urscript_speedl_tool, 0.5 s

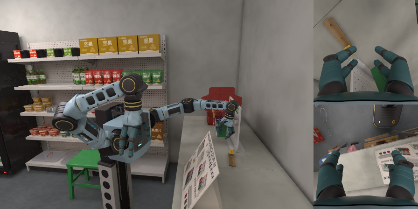R -87 304 617, 0 100 0, 42 0 91, 112, tips 19 -66 131, 19 66 131, -19 66 131, -19 -66 131. L 445 541 1195, -17 98 14, -66 -21 72, 40, tips 19 28 131, 19 -28 131, -19 -28 131, -19 28 131. Base. Camera 701, -1 25 97, 100 4 0

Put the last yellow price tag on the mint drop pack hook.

speedl(in_tool([0.001, 0.001, 0.000, 0.00, 0.00, 0.00]), a=5) # right
rq_move(0) # right
set_thumb([0.000, 0.000, 0.000]) # right
set_index([0.000, 0.000, 0.000]) # right
set_middle([0.000, 0.000, 0.000]) # right
set_ring([0.000, 0.000, 0.000]) # right
speedl(in_tool([-0.041, -0.077, 0.048, 0.35, 0.03, -0.78]), a=5) # left
rq_move(164) # left
set_thumb([0.000, 0.000, 0.000]) # left
set_index([0.000, 0.000, 0.000]) # left
set_middle([0.000, 0.000, 0.000]) # left
set_ring([0.000, 0.000, 0.000]) # left
set_base([0.000, 0.000, 0.000])
